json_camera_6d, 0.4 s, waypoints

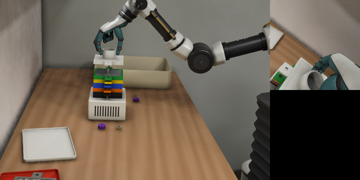R -97 -146 1701, -5 95 30, -100 -3 -5, 45, tips 15 17 124, 24 77 125, 7 77 125, -10 43 56, -22 41 51. Base. Camera 623, 5 -95 -30
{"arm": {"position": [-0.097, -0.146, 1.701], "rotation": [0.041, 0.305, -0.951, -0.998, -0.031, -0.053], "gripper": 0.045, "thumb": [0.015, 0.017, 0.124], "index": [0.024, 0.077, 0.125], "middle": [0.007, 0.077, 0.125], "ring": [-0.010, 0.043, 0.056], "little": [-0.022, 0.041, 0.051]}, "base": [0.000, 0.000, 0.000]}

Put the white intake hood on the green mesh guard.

{"arm": {"position": [-0.098, -0.137, 1.704], "rotation": [0.053, 0.323, -0.945, -0.998, -0.021, -0.063], "gripper": 0.030, "thumb": [0.017, 0.037, 0.120], "index": [0.023, 0.066, 0.123], "middle": [0.006, 0.067, 0.123], "ring": [-0.010, 0.042, 0.057], "little": [-0.021, 0.041, 0.052]}, "base": [0.000, 0.000, 0.000]}
